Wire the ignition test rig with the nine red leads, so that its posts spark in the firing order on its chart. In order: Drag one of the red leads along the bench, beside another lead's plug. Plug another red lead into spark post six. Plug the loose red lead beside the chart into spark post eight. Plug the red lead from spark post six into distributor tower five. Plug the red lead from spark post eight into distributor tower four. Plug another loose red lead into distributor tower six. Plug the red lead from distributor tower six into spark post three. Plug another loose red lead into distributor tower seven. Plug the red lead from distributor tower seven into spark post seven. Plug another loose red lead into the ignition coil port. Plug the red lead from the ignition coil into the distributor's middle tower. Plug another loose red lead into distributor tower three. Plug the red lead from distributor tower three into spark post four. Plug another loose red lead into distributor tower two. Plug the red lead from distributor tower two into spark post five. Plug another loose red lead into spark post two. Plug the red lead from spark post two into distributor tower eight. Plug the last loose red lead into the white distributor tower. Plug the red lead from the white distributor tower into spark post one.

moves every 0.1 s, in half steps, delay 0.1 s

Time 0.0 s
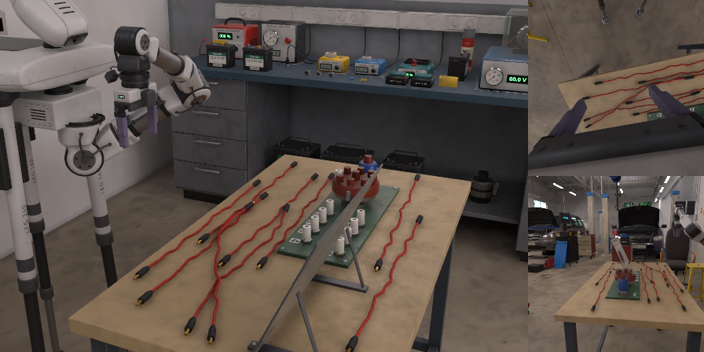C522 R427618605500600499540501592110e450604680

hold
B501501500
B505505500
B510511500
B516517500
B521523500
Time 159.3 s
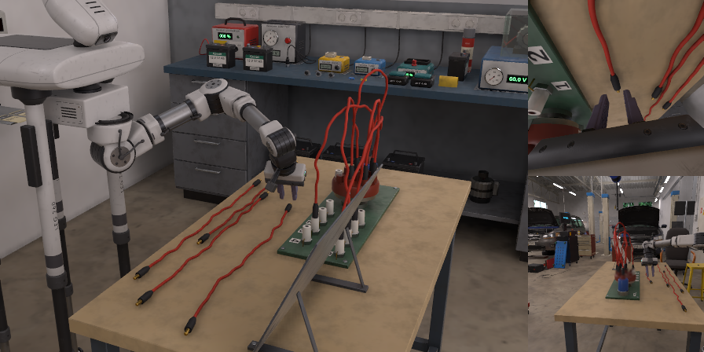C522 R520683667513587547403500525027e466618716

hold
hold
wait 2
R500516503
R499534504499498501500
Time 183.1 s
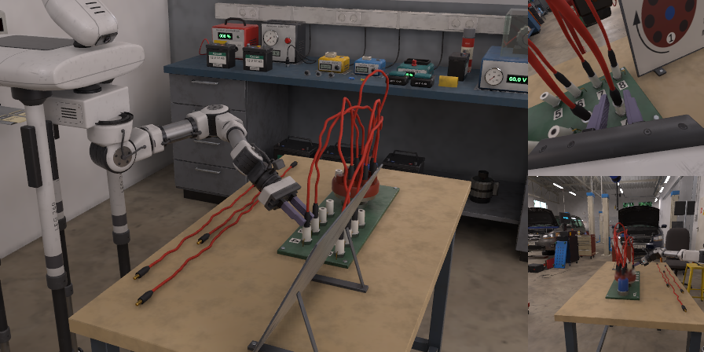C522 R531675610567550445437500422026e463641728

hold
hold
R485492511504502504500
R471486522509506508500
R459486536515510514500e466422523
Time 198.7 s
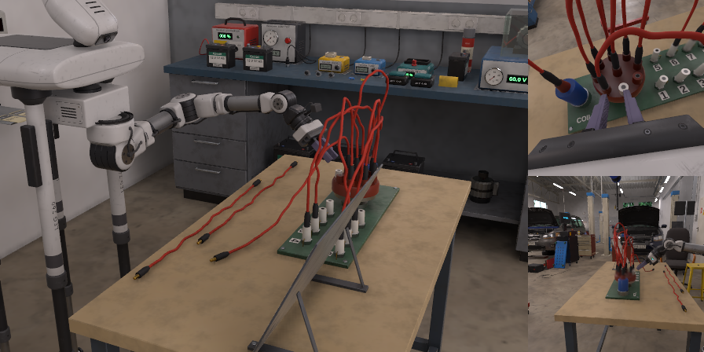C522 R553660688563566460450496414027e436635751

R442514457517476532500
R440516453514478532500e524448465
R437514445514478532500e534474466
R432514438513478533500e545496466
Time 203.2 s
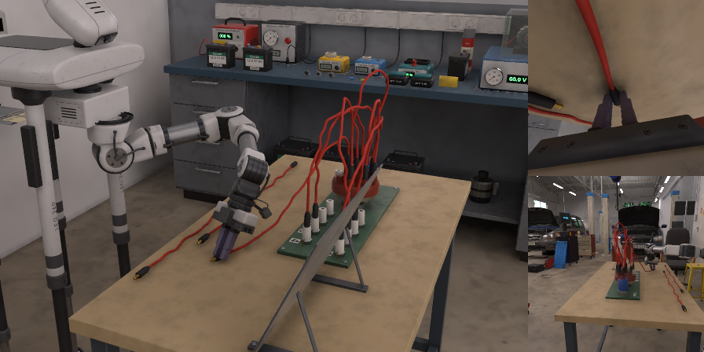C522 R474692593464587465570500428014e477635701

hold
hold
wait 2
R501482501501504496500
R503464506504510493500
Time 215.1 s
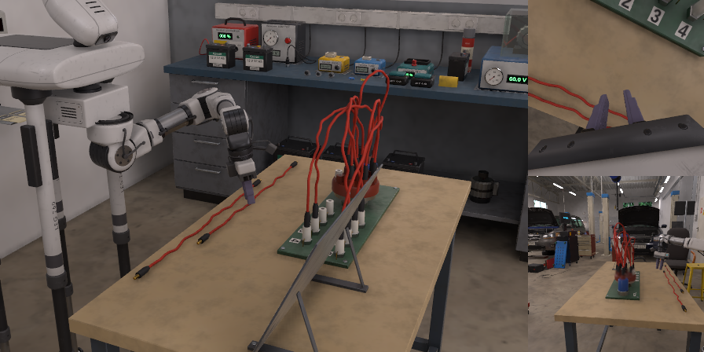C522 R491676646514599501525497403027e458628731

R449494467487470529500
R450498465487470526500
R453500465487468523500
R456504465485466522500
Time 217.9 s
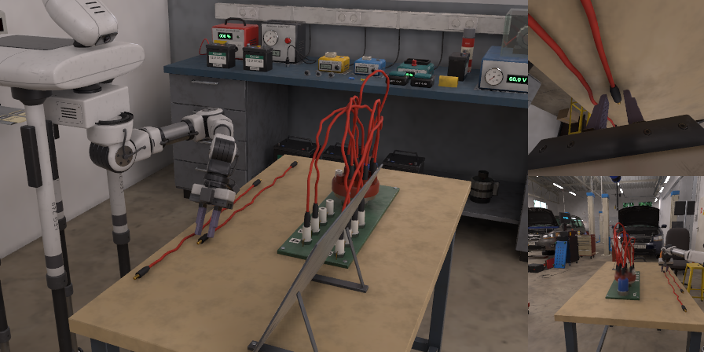C522 R462690618480587454592500460027e459645734

hold
R500500500
R500500500500502500473
hold
hold
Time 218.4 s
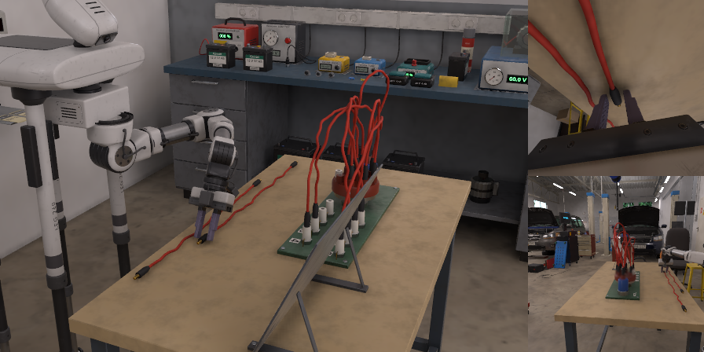C522 R462692618480587454592500460027e459645734

hold
hold
hold
hold
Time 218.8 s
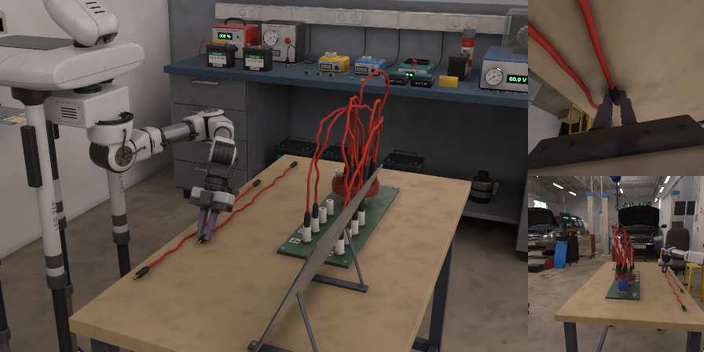C522 R462692618480587454591500459014e459646734

hold
R500482500501504499500
R501464501503508497500
R510458504507518493500
R519466509509526490500
R527476512512532490500
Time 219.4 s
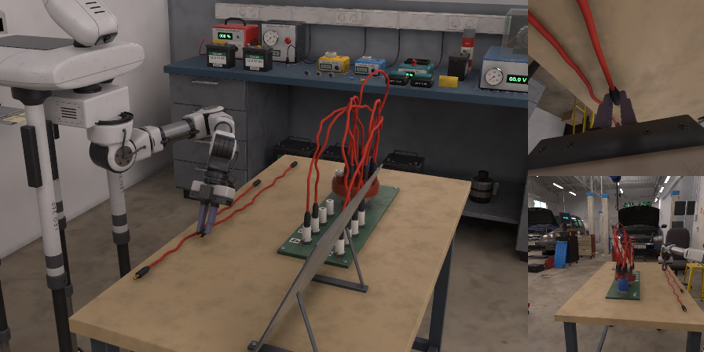C522 R463686618479588457589499454014e461642732

R530484511514536488500e523480466
R533488511515538487500e524482465
R535488513515536487500e521480465
R536488514515536484500
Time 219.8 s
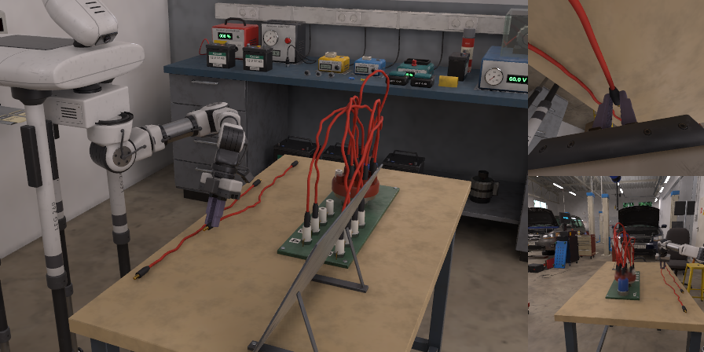C522 R468683620478593471575497434014e465638726

R539488514515534481500
R540488515515534478500
R545490517515532478500
R546490518515530475500
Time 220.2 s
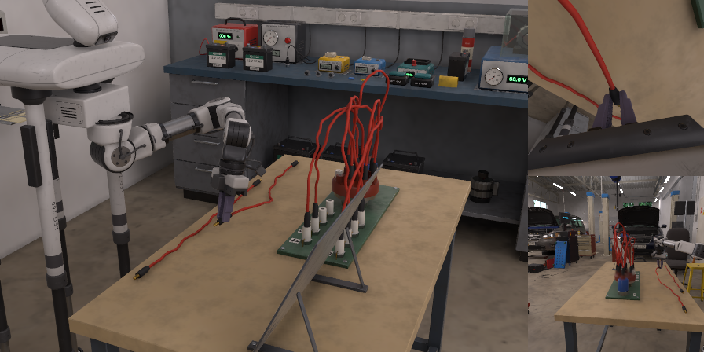C522 R476680623485598485557496418014e468633720

R549490518512528473500
R550490516511528470500
R552492518510526468500
R552492518509524467500
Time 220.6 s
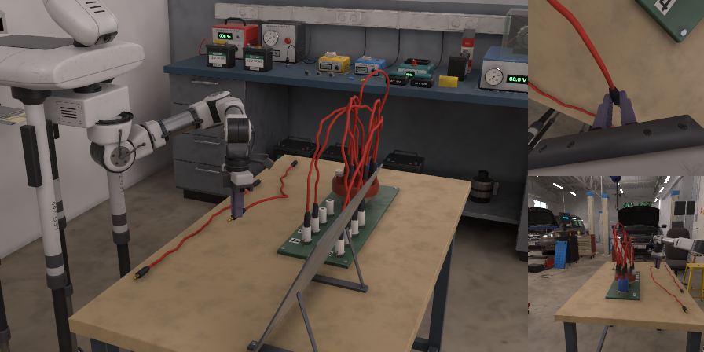C522 R485678627501600495538495408014e468627718

R553492519507524466500
R555490518508522464500
R555490518510522466500
R553490516507524466500
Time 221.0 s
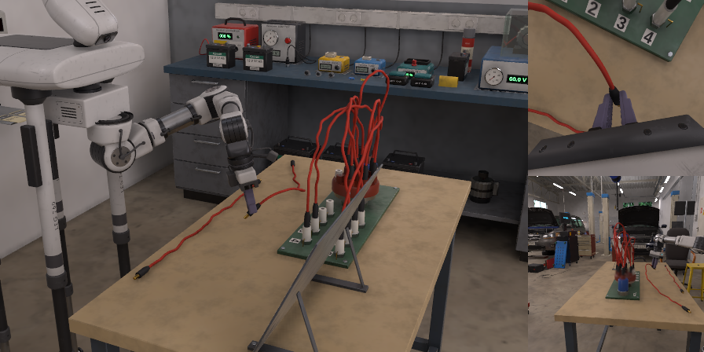C522 R496677631523597500522494403014e465623719

R554490515506524467500
R556488513503526467500
R556486510501526466500
R556486510500528467500
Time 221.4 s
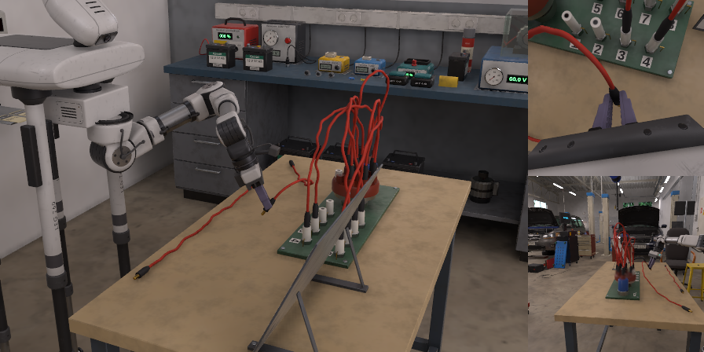C522 R507675634545589498504496400014e462621723

R554486509497528468500
R554488506495528471500
R555488505493530472500
R555486505493530472500
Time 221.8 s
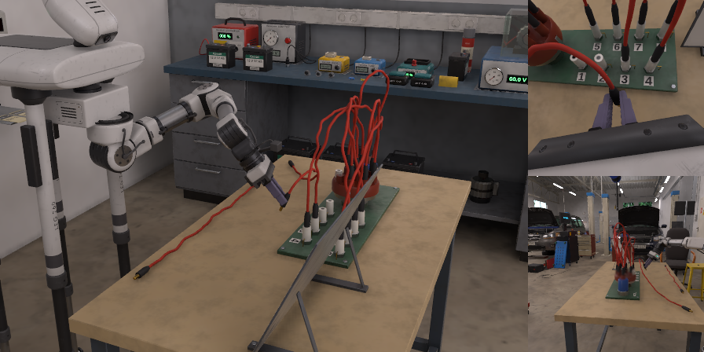C522 R518672636562577487484496401014e458625730

R555484505490530472500
R554484503490530472500
R557486503492530473500
R562490503493528478500
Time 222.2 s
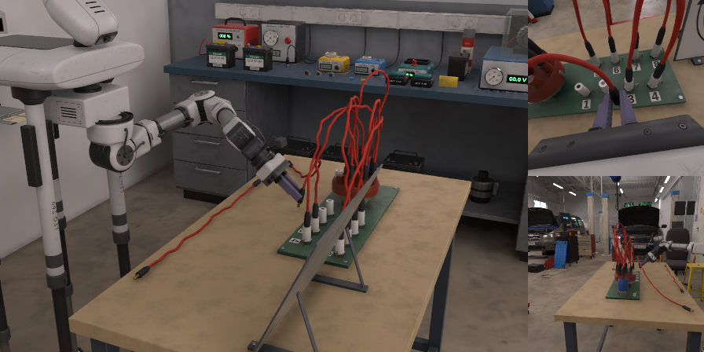C522 R529669637571563470464496407014e453633738

R562492503494522480500
R551494501495516485500
R534496501498510490500
R518498501
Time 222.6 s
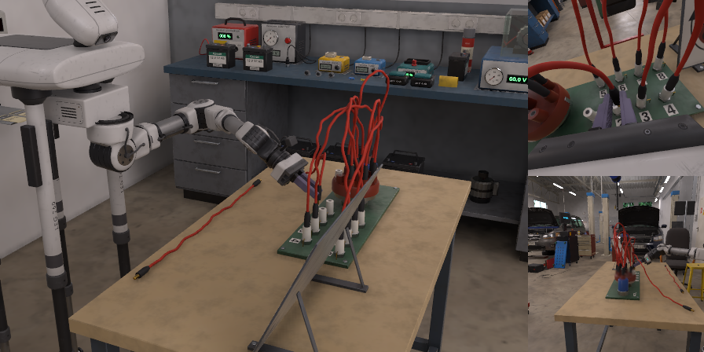C522 R541667638574552456449499414014e451640741

hold
hold
hold
hold
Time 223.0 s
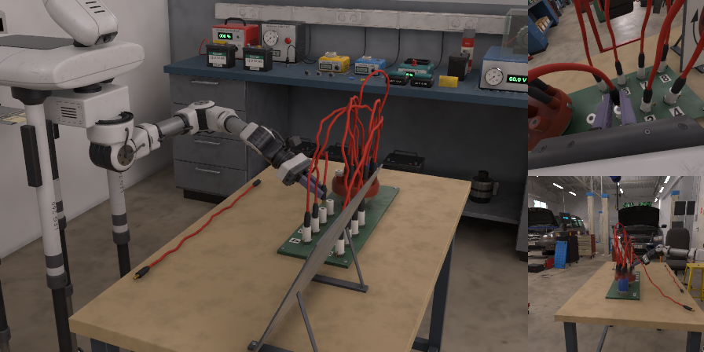C522 R543667638574550455448500415014e452640741

hold
hold
hold
hold
hold
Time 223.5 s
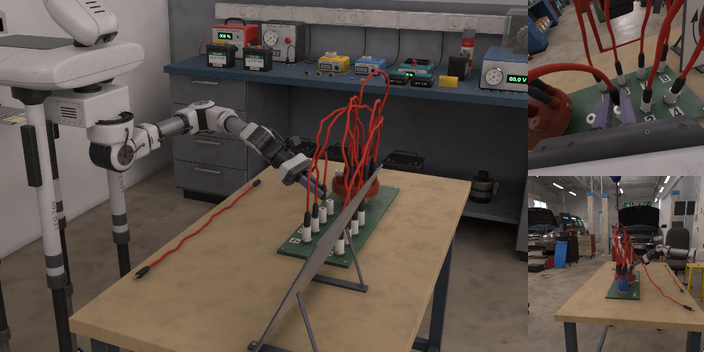C522 R543667638574550455448500415014e452640741

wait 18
R500512503
R503524506
R503528506
R502522504
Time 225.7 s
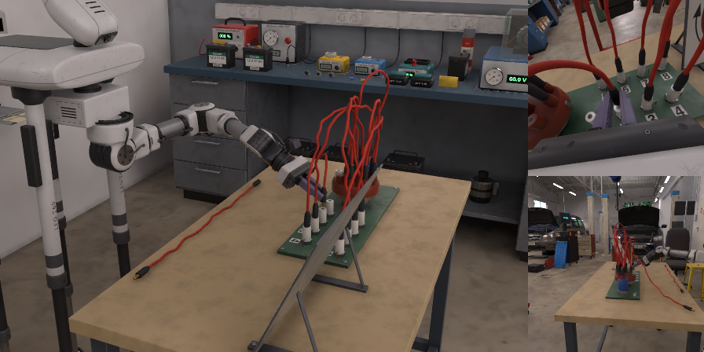C522 R543670639574550455448500415014e452642741

R499520501e500508500
R500522500e501508499
R500528500e503510497
R501526499e503512497
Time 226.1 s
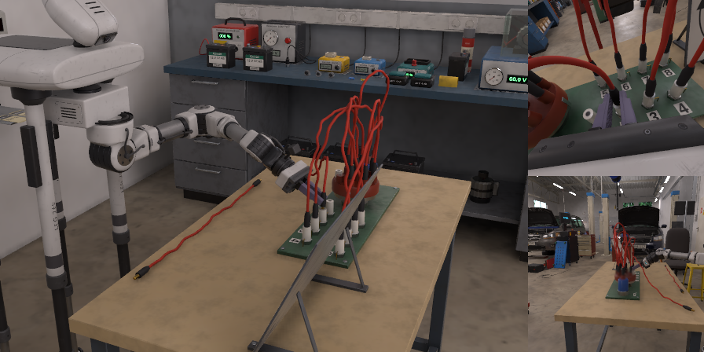C522 R543673639574550455448500415014e451645742

R501528499
R501530499500500503500
R501526499
hold
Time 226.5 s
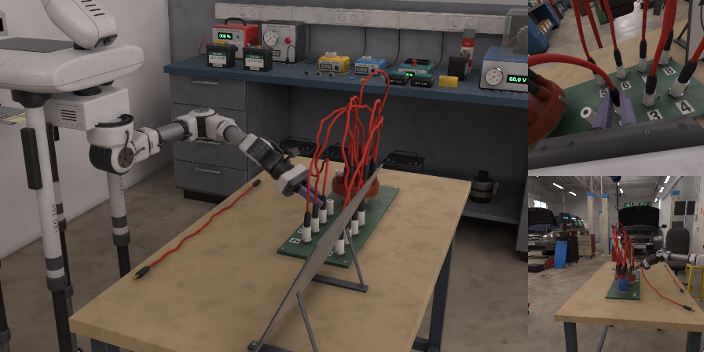C522 R543675639575548454448500415014e451647742

R501512499
R501502499
R501498499
hold
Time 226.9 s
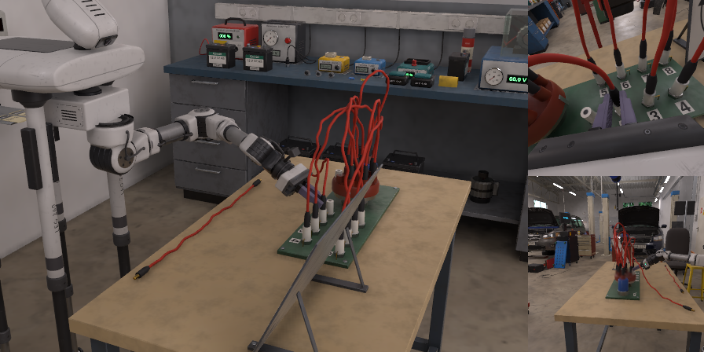C522 R543675639574549454448500415014e451647742

hold
R501498499500500500513
hold
hold
hold
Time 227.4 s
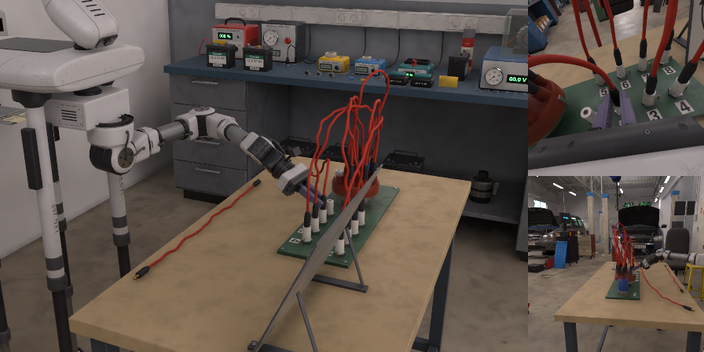C522 R543675639574550455448500415014e451646741

hold
hold
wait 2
R485494511505500507500
R470486521508502512500e481444512
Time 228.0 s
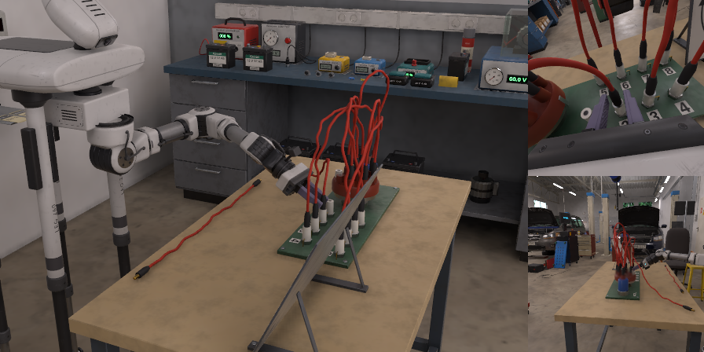C522 R544674639574550454448500415027e452646741

R458480540514502521500e468420517
R457482556518502525500e461414516
R458492570521504530500
R462494577523504534500
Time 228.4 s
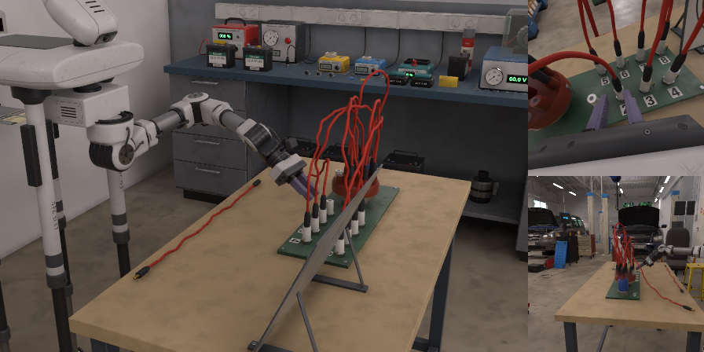C522 R536671646567562458447500415027e446633744

R462494582524504536500
R464494584524504536500
R465494585524506536500
R465494588524506536500
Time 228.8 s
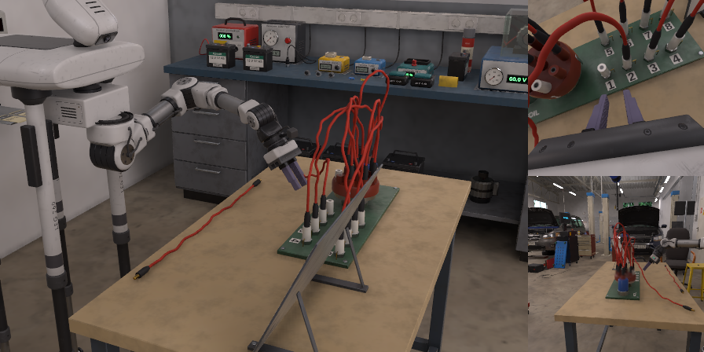C522 R529670661549581468444501417027e438622746

R469494593524508536500
R472498602526512534500
R479500611525518531500
R487502618525522529500
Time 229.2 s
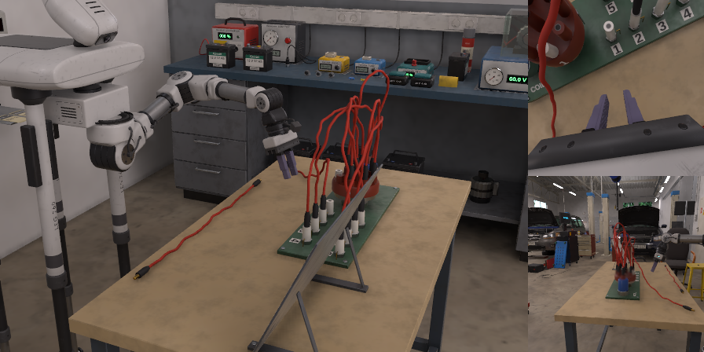C522 R522669680527594480439500420027e435618746

R494504625524526524500
R498506626521528522500
R503508627522526520500
R504506626525524520500
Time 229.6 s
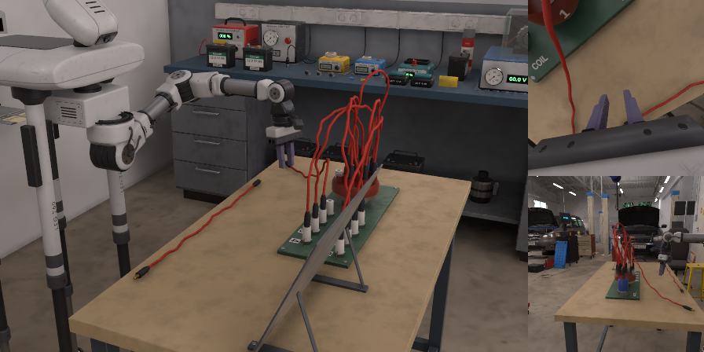C522 R520670703508599492427500432027e434618747

R507502626528522520500
R508500627529520519500
R511502627532518518500
R512508625535518518500
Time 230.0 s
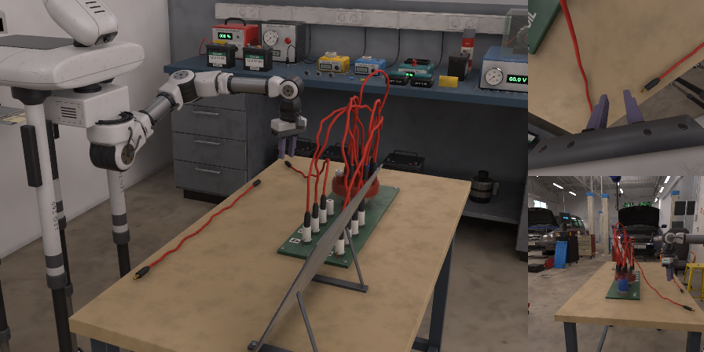C522 R521671728494599509417500444027e437617745

R515518617535518518500
R516528604533518517500
R516532586530516514500
R513530569526512513500
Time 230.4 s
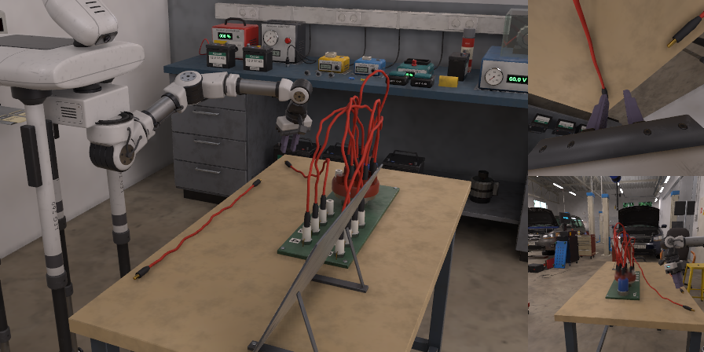C522 R523674751484594531411500455027e442618742

R511522548519508509500
R507514531513506504500
R505506515507504501500
hold
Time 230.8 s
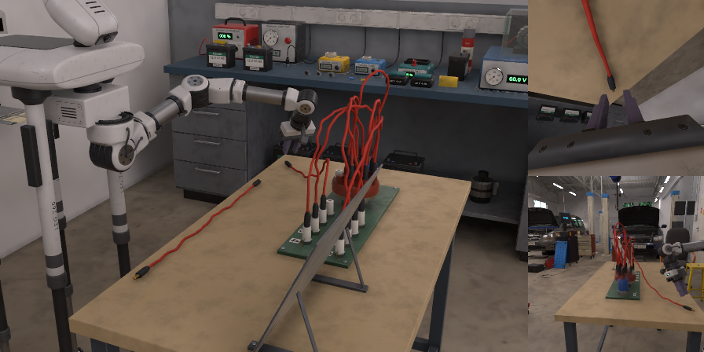C522 R525679762480587545408499461027e446620740

hold
hold
hold
R499516507500502500500
R499532513500506500500
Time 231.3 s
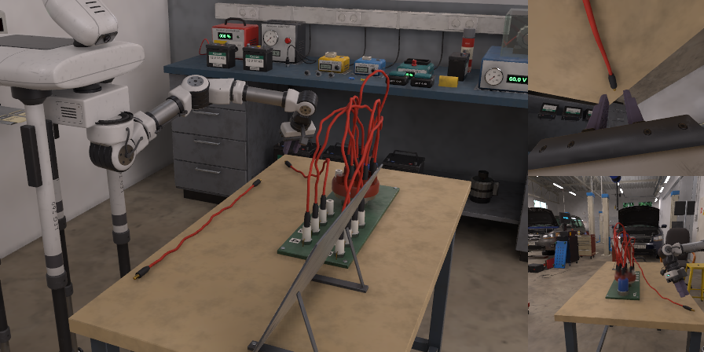C522 R525679763481587546408500462027e446621740

R499546518500510500500
R501550520500510500500
R498544520500508500500
R496536516
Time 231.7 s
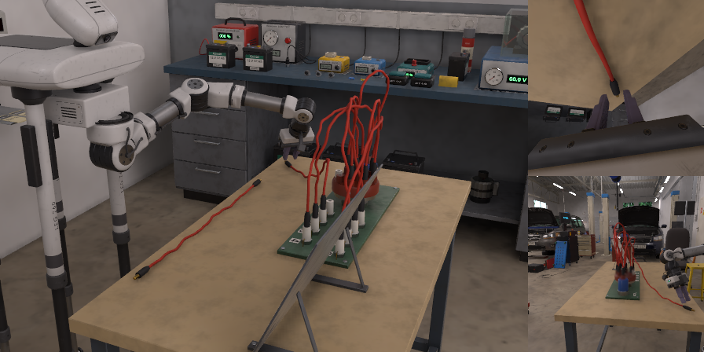C522 R525687766483587547406500467027e445624742

R496524513
R496518510
hold
hold
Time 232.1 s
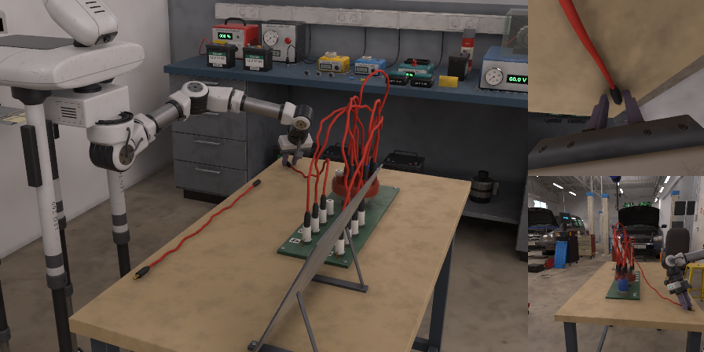C522 R524693768484587547405500468027e445626743

hold
R500500500500500500473
hold
hold
hold
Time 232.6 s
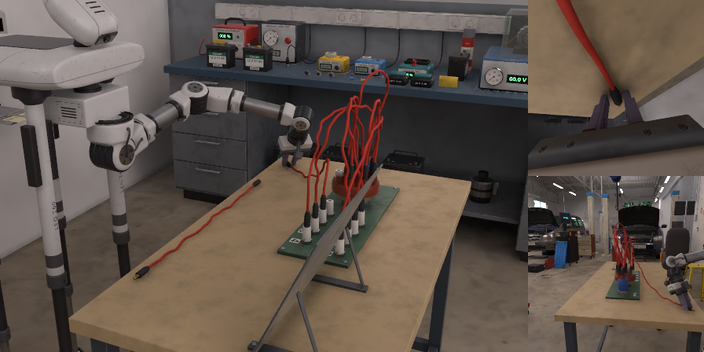C522 R524693769484587547405500468018e444627744

hold
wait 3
R501484499494498497500
R502464491487496493500
R505440480480492490500
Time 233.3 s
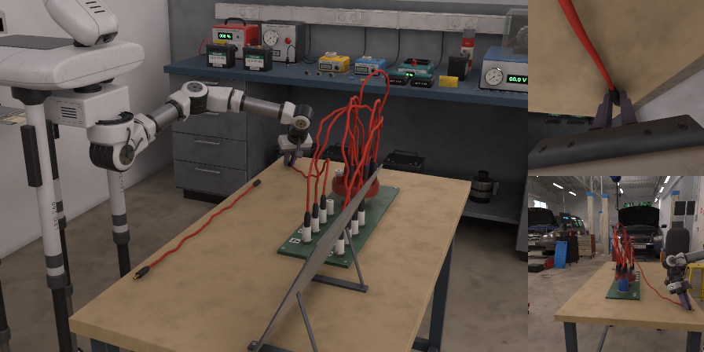C522 R524691768484588545405500468014e444626744

R507428463474490487500
R511420447468486484500
R513416436465486484500
R514412431464486483500
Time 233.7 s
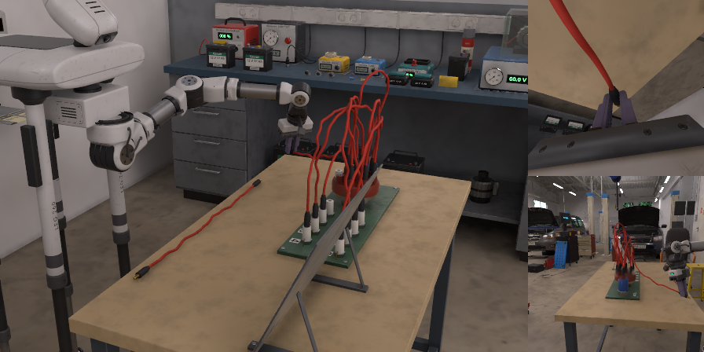C522 R526677761491596527408503460014e441622744

R515412430464486483500
R517410429464486483500
R520410426464486483500
R525412420464488483500
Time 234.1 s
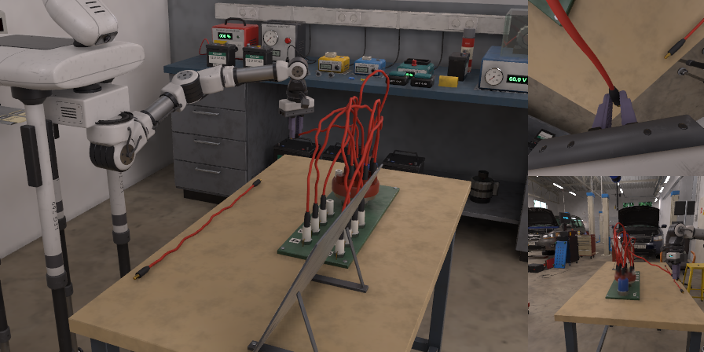C522 R529659746501600502413502451014e440617743

R529416415465490482500
R533420408468490482500
R537424406470492483500
R541430402471494481500
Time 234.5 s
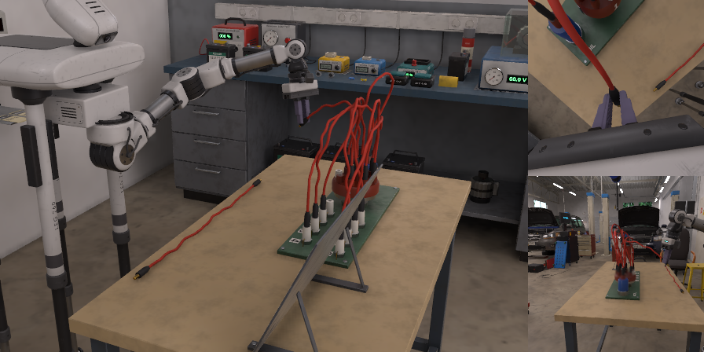C522 R535642729514597480417501444014e441614741

R544438399471494481500
R542454395471494479500
R541472391469494477500
R535502394468492476500
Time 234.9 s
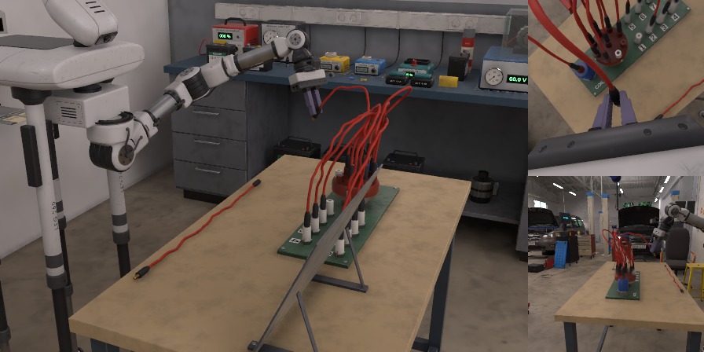C522 R544631709528588463420500441014e445613738

R530526400466492475500
R523550407468492473500
R517564410468492473500
R519574414469492474500
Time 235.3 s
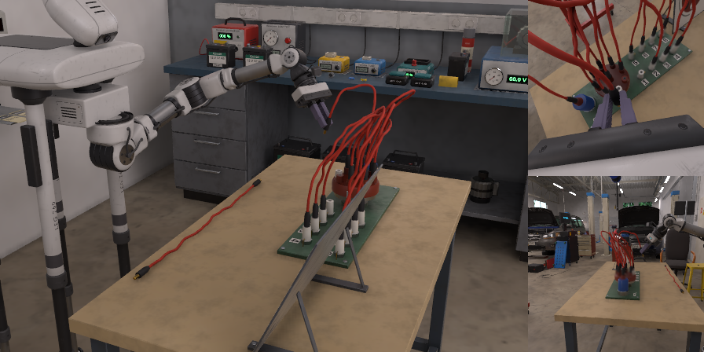C522 R550636689545572447423501436014e443623743

R522574420471492476500
R527566430477494481500
R526556445482496487500
R521538462491498492500
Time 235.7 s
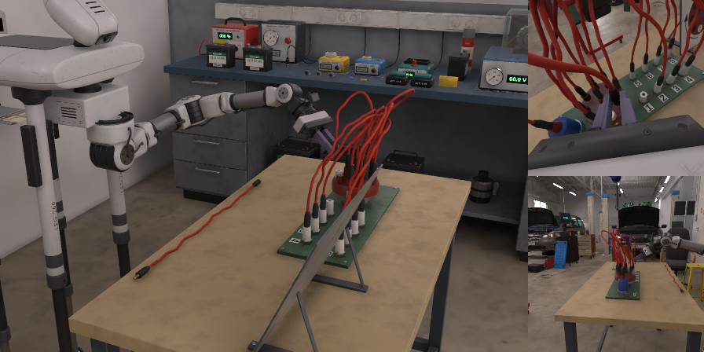C522 R555649674557554438427500432014e442638748

R515526475494498495500
R508512488
hold
hold
